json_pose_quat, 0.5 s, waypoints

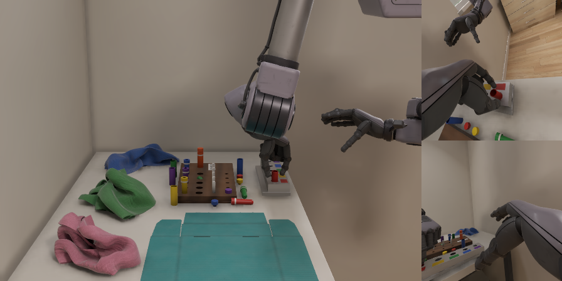R 489 61 132, -6 89 -44, 70 35 62, 96, tips 15 -12 123, 26 105 124, 5 106 125, -16 106 122, -40 102 103. L 342 250 61, 0 0 -100, -56 83 0, 15, tips 15 -26 124, 22 -68 126, 5 -44 68, -11 -40 60, -27 -38 56. Base. Camera -1129 424 533, 97 0 -25, 0 -100 0
{"right": {"position": [0.489, 0.061, 0.132], "rotation": [0.223, -0.307, -0.792, -0.478], "gripper": 0.096, "thumb": [0.015, -0.012, 0.123], "index": [0.026, 0.105, 0.124], "middle": [0.005, 0.106, 0.125], "ring": [-0.016, 0.106, 0.122], "little": [-0.040, 0.102, 0.103]}, "left": {"position": [0.342, 0.250, 0.061], "rotation": [0.002, 0.291, -0.957, -0.001], "gripper": 0.015, "thumb": [0.015, -0.026, 0.124], "index": [0.022, -0.068, 0.126], "middle": [0.005, -0.044, 0.068], "ring": [-0.011, -0.040, 0.060], "little": [-0.027, -0.038, 0.056]}, "base": [0.000, 0.000, 0.000]}

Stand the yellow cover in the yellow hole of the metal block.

{"right": {"position": [0.489, 0.060, 0.131]}, "left": {"position": [0.330, 0.285, 0.090], "rotation": [0.001, 0.270, -0.963, 0.000], "gripper": 0.016, "thumb": [0.015, -0.025, 0.124], "middle": [0.005, -0.043, 0.073], "ring": [-0.011, -0.040, 0.065], "little": [-0.027, -0.037, 0.059]}}
